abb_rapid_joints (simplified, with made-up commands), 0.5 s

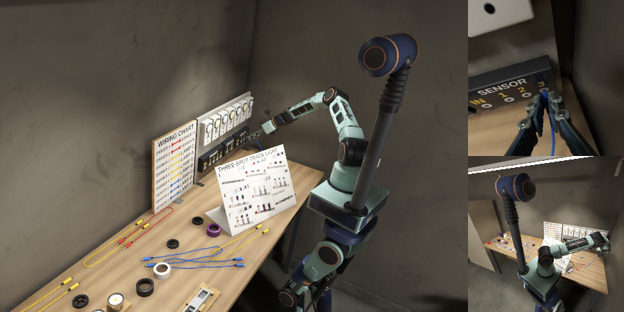R joints 48 70 30 68 28 19 -81, 746 -288 107, 69 15 -70, 21 -98 0, 10. Torso joints 431. Base. Camera -421 1309 1036, 55 -68 -48, -74 -67 10
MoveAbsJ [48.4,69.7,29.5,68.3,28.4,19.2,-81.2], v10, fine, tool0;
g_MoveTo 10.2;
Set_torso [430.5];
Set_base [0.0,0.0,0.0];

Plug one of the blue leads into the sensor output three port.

MoveAbsJ [46.8,70.8,29.0,65.5,28.4,19.9,-80.2], v30, fine, tool0;
g_MoveTo 5.8;
Set_base [0.0,0.1,0.0];
